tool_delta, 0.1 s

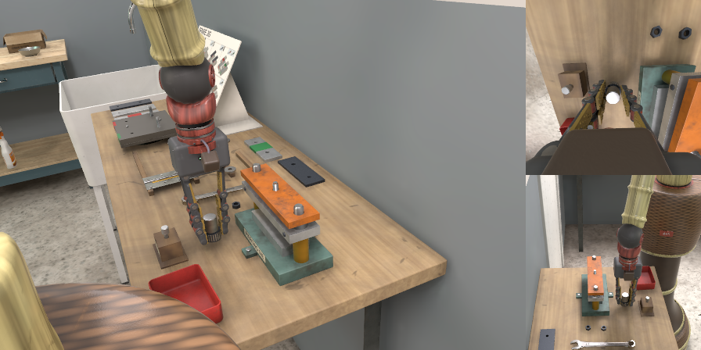R -132 441 670, 0 100 0, 92 0 40, 30. Camera 483, -4 46 89, 100 8 0

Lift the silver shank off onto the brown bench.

R499500517500501500518
